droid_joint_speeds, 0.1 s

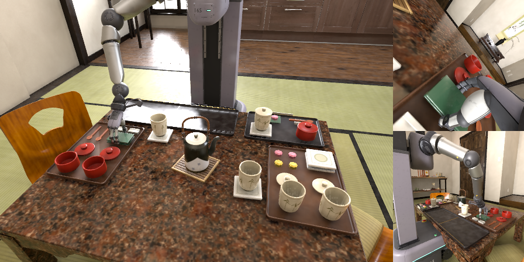R joints 53 55 66 75 -12 19 -65, 449 -299 354, 0 0 -100, 100 1 0, 62, tips 13 1 105, 20 76 105, 5 76 105, -9 34 55. Torso joints 527. Base. Camera 1190 265 996, -78 -23 -58, -26 96 -3

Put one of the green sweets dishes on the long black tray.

[0.00, 0.00, 0.00, 0.00, 0.00, 0.00, 0.00, 0.45, 0.000, 0.032, 0.001, 0.000, -0.017, 0.002, 0.000, 0.000, 0.000, 0.000, 0.000, 0.000, 0.000, 0.000, 0.000, 0.00]
